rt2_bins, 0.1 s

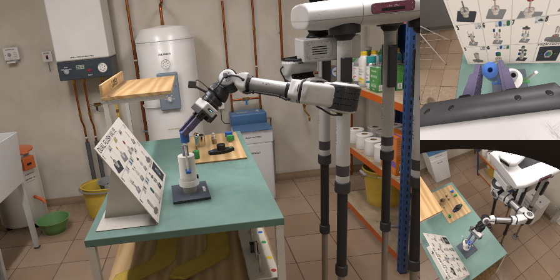R 668 291 246, 72 23 -65, 30 -95 0, 29. Base. Camera 483 1548 572, 8 -96 -28, -99 -5 -10

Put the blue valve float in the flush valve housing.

0 128 128 126 128 128 128 197 128 128 128
